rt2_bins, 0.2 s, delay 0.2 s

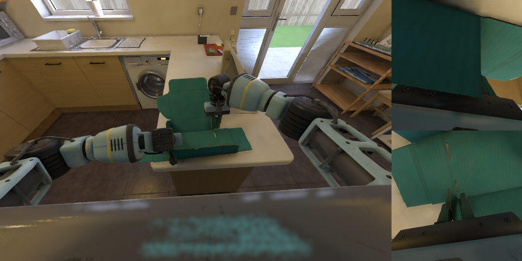R 541 -129 47, -18 -1 -98, -8 100 0, 18. L 479 94 21, 59 3 -80, -6 100 0, 74. Base. Head -3 49. Camera 95 -4 525, 66 -4 -75, -6 -100 0

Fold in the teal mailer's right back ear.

0 128 128 129 128 128 128 226 128 128 128 128 128 128 84 128 128 128 128 128
